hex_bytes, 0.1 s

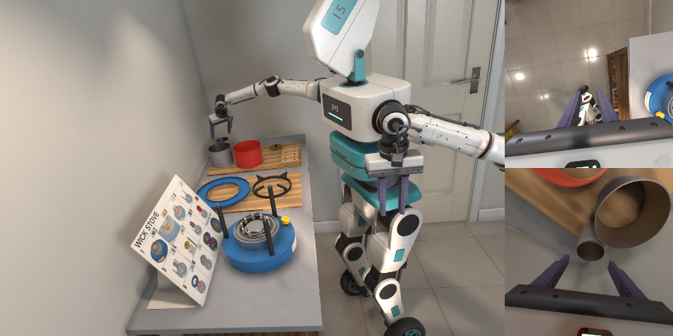R -312 683 1838, -24 86 45, -88 0 -47, 96. L 280 572 744, 0 100 0, -99 0 11, 37. Base. Camera 829, -8 45 89, 98 18 0

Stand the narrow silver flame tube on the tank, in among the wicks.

8008008008008008003FB800800800800800800B65800800800
